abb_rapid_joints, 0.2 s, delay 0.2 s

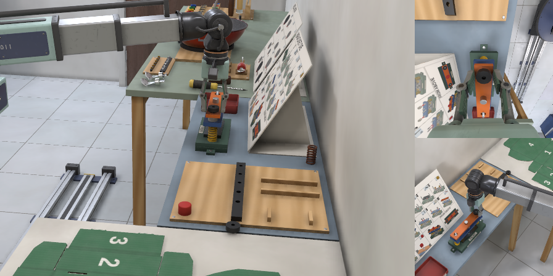R joints -16 95 129 129 0 -95 104, 739 192 930, 0 0 -100, -100 -3 0, 39. Torso joints 609. Camera 813 -1337 1487, -5 92 -39, 100 7 4
MoveAbsJ [-15.7,94.6,128.8,128.8,-0.2,-94.6,103.6], vmax, fine, tool0;
g_MoveTo 38.5;
Set_torso [609.4];

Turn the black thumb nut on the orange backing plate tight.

MoveAbsJ [-15.6,94.6,128.5,128.5,0.0,-94.5,38.0], vmax, fine, tool0;
